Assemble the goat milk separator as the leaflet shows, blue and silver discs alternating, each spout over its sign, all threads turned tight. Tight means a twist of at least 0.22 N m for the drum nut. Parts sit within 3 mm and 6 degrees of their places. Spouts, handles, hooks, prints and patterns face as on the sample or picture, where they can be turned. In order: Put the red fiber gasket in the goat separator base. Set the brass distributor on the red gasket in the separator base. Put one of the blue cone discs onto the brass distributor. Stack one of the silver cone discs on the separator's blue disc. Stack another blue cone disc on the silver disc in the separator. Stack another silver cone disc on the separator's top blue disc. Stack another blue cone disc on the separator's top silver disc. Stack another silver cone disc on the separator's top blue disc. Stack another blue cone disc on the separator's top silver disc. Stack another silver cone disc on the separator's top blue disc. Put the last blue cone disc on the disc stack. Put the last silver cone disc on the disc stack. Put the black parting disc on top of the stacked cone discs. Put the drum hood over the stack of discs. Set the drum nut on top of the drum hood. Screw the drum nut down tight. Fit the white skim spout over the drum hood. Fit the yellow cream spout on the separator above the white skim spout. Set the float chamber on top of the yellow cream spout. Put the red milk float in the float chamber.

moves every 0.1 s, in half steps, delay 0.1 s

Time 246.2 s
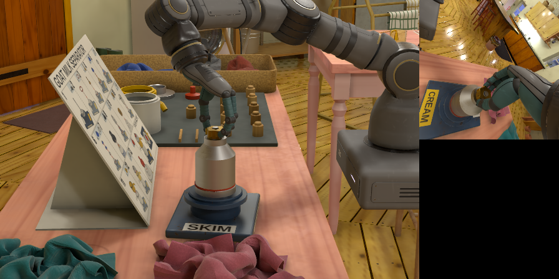C517 R500586539500600500573499431026t512517604i518555606m503556605e538548605

R498500504500526500500
R498498502500566500500t502519495i499484495m500493498e519462571
R498498502500604500500
R498498502500626500500
R498498502500636500500
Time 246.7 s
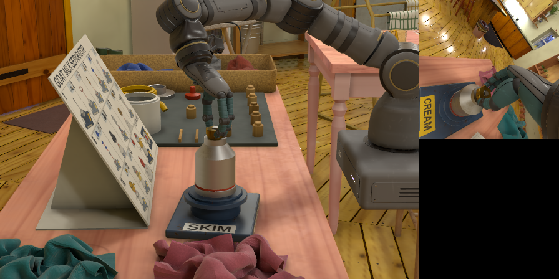C517 R500586539500600500546500411024t512518604i517554606m503556605e541544613

R498500502498640500500
R498500502498640500500
R498502504498640500500
R498502504500638500500
R499502506500636500500t505519495
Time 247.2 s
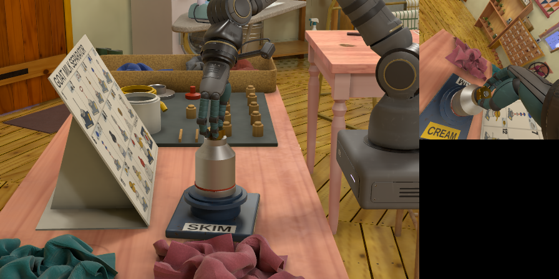C517 R499586539501600501448501414024t510518604i517554606m503556605e564519615

R499498506498634500500
R499498506496634501500
R499496506498616504500
R500496504497580506500
hold
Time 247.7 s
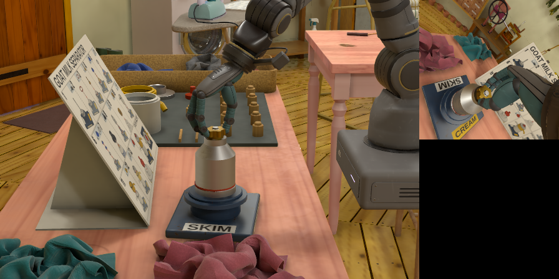C517 R498586540501600500402501478024t512518604i517554606m503556605e576514600

hold
hold
hold
hold
R502498500500540498500
